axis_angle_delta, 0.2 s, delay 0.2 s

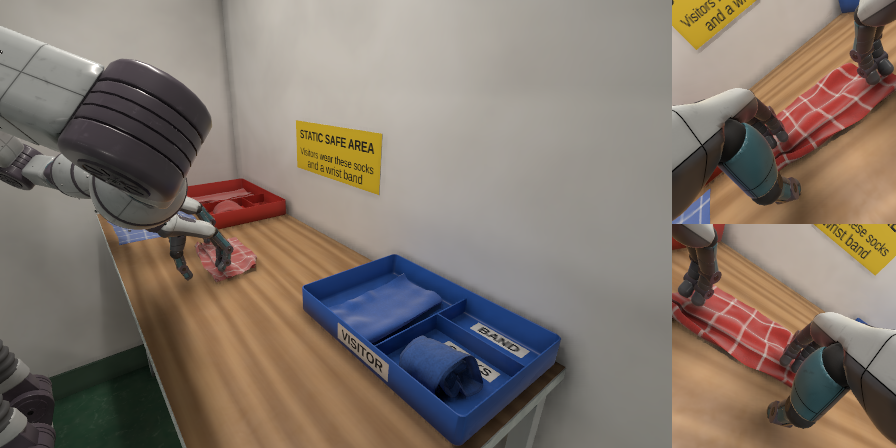R 485 -103 37, 10 0 -100, 99 -6 10, 58, tips 21 19 153, 30 98 155, 6 97 155. L 512 86 38, 10 -2 -99, -98 19 -10, 59, tips 21 -18 153, 30 -97 154, 6 -97 154. Base. Camera 262 -967 477, 56 75 -36, 80 -59 1

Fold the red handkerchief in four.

right position: 0.5 0.1 2.4; rotation: -0.05 0.89 0.45 2.9; gripper: 5.8; thumb: 0.0 0.0 0.0; index: 0.0 0.0 0.0; middle: 0.0 0.0 0.0
left position: 0.0 -0.1 2.3; rotation: 0.13 0.83 0.54 2.8; gripper: 5.9; thumb: 0.0 0.0 0.0; index: 0.0 0.0 0.0; middle: 0.0 0.0 0.0
base: 0.0 0.0 0.0
